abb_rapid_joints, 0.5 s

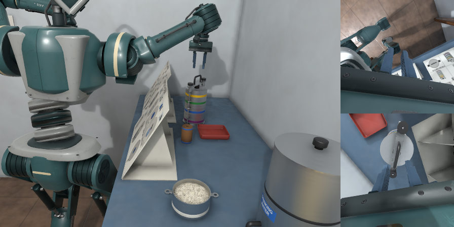R joints -28 123 23 83 -60 86 8, 446 -471 306, -1 1 -100, 4 100 1, 35. L joints 137 38 -105 129 -51 81 136, 281 110 321, -1 0 -100, 80 -59 -1, 18. Torso joints 365. Base. Camera -748 -479 521, 92 11 -38, 14 -99 5
T_ROB_R: MoveAbsJ [-27.7,122.6,23.3,82.6,-60.1,86.4,8.2], vmax, fine, tool0;
T_ROB_R: g_MoveTo 35.0;
T_ROB_L: MoveAbsJ [137.2,37.6,-105.0,128.5,-51.2,80.9,136.1], vmax, fine, tool0;
T_ROB_L: g_MoveTo 17.8;
Set_torso [364.7];
Set_base [0.0,0.0,0.0];

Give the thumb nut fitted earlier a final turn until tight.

T_ROB_R: MoveAbsJ [-35.8,122.2,31.7,76.1,-62.7,88.4,-51.6], vmax, fine, tool0;
T_ROB_R: g_MoveTo 38.0;
Set_base [-0.2,0.0,0.0];
